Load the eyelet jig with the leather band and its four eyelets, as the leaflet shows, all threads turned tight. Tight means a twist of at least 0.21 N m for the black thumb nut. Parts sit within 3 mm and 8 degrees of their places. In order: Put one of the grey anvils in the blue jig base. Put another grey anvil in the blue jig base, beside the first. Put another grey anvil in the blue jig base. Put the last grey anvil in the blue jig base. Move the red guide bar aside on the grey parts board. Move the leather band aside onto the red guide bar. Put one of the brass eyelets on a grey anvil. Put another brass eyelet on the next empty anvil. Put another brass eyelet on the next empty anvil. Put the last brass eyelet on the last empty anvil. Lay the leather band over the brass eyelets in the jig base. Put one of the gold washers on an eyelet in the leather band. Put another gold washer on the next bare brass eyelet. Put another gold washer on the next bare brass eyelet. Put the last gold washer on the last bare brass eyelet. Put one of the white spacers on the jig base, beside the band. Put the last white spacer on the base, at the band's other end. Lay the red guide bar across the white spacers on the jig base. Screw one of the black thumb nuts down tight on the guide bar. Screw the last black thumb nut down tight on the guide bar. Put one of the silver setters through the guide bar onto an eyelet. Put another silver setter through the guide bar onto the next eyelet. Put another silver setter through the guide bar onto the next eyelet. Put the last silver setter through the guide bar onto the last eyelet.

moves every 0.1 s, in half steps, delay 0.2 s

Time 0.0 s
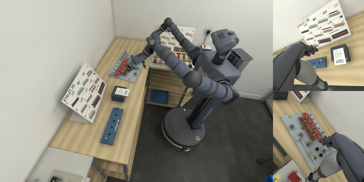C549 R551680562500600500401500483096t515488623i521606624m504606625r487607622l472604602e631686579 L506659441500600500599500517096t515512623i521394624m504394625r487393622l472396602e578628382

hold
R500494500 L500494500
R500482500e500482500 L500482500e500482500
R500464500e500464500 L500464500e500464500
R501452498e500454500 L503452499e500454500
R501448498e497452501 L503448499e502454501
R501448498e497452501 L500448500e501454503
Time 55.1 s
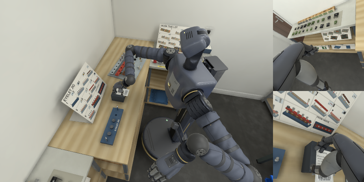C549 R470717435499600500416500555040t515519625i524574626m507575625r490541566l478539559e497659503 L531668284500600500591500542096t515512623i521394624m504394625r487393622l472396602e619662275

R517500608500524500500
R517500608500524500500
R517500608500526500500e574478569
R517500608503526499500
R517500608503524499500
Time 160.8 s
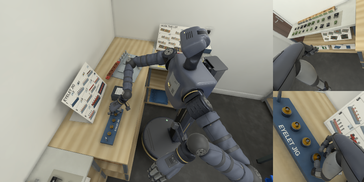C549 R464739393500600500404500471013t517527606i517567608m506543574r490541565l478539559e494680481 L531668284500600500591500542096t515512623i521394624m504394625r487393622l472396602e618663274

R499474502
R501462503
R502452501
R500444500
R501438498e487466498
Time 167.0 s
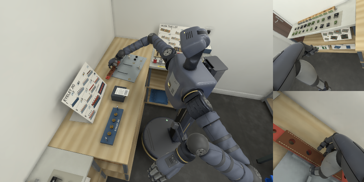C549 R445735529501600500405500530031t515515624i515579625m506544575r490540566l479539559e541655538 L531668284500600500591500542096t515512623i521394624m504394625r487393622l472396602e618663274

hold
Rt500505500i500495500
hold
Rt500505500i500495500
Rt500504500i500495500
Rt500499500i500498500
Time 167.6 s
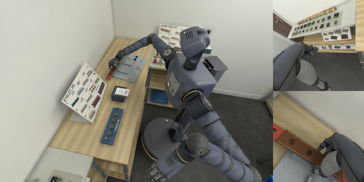C549 R445735529500600500405500530025t515519624i515574626m506543574r490540566l479539559e541655538 L531668284500600500591500542096t515512623i521394624m504394625r487393622l472396602e618663274

Rt500504499i500495499m500500499r500500499
Rt501509498i501491498m500500497r500500497l500500498
Rt501514497i501488497l501500497
Rt501513498m500500497r500500497
Ri501487498m500500497r500500497l501501497
Rm500500497r500500497
Rm500500497r500500497l500500498
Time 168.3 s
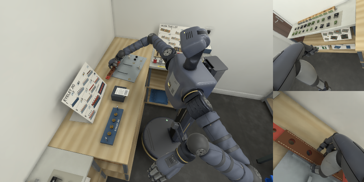C549 R445735529500600500405500530023t515520624i515572625m506544570r490540562l479540556e541655538 L531668284500600500591500542096t515512623i521394624m504394625r487393622l472396602e618663274

Rm500500497r500500497l500500498
R500498500
R500492500m500500497r500501497l500501498
R500480500
R501466498
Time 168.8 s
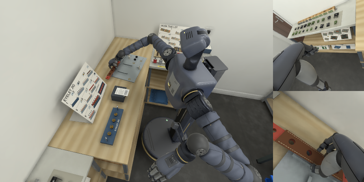C549 R445735529500600500405500530023t515520624i515572625m506544566r490540558l479540553e541655538 L531668284500600500591500542096t515512623i521394624m504394625r487393622l472396602e618663274

R502454489m500501498r499501499l500501499
R503444473
R505444450
R507450425500498500500t500513497r500502499l500500499
R509464405
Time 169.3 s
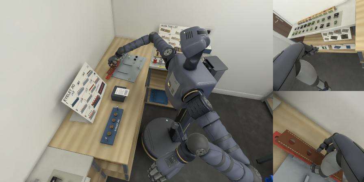C549 R446721521500600500405500530023t515520624i515572625m506545563r490542556l478542551e544652539 L531668284500600500591500542096t515512623i521394624m504394625r487393622l472396602e618663274

R509476393500496500500
R510488389
R511496387498498499500
R511498387498498499500
R509500386500496500500e442526471
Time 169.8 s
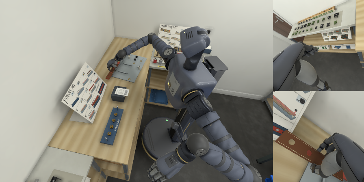C549 R449717492500600500404500528023t515520624i515572626m506545563r490543556l478542551e537655536 L531668284500600500591500542096t515512623i521394624m504394625r487393622l472396602e618663274

R509500386500496500500e437526465
R511500387e433528457
R511500387500498500500e431530451
R511500387500496500500
R511500387
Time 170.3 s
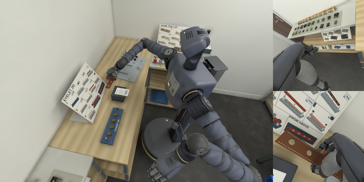C549 R452717464500600500403500526023t515520624i515572626m506545563r490543556l478542551e520663526 L531668284500600500591500542096t515512623i521394624m504394625r487393622l472396602e618663274

R511500387499496497500
R511500387
R511500387500498500500e436520416
R511500387500498500500
R511498387500496500500
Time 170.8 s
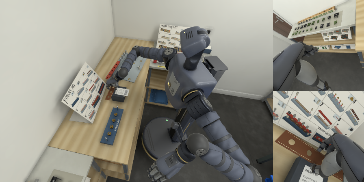C549 R455717431500600500403500523023t515520624i515572626m506545563r490543556l478542551e503671506 L531668284500600500591500542096t515512623i521394624m504394625r487393622l472396602e618663274

R511500387500496500500
R511502387
R511502387500498500500e468508394
R511502387499496502500e475502394
R510506391e484504398
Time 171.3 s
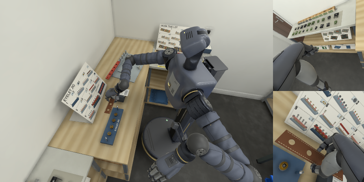C549 R458717403501600500402500521023t515521624i515572626m506545563r490543556l478542551e491676479 L531668284500600500591500542096t515512623i521394624m504394625r487393622l472396602e618663274

R512512397500498500500
R509518407500498500500
R508528423
R505534446
R502536468
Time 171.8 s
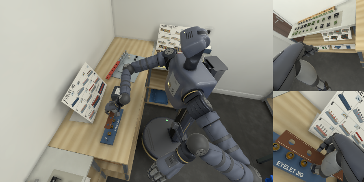C549 R460721377500600501402500519023t515521624i515572626m506545563r490543556l478542551e490678454 L531668284500600500591500542096t515512623i521394624m504394625r487393622l472396602e618663274

R503528485
R502514497
hold
hold
R500500500
